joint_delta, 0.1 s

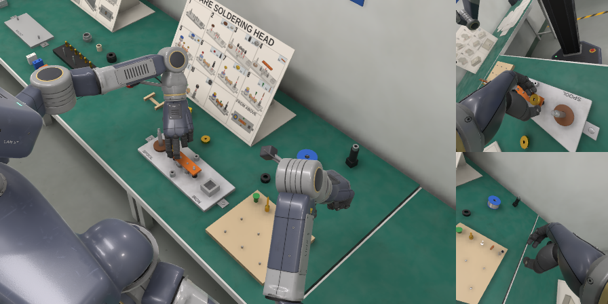R joints 76 75 -60 104 60 -91 31, 478 -395 192, 0 0 -100, 97 -26 0, 30, tips 15 24 124, 24 69 125, 6 69 125, -10 40 66, -22 39 59. L joints 6 83 -87 32 117 -102 -113, 539 54 59, 0 0 -100, 78 62 0, 31, tips 15 -24 125, 24 -69 125, 6 -70 125, -10 -41 63, -22 -40 56. Torso joints 505. Base. Camera -175 -587 1097, 56 37 -74, 54 -84 0

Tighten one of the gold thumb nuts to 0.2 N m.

R500498498502498501501501t499500500i500501500m500501500r500500500l500500500 L551494500574510566599501t500500500i500500500m500500500r500500501l501500502 T502 B500500500
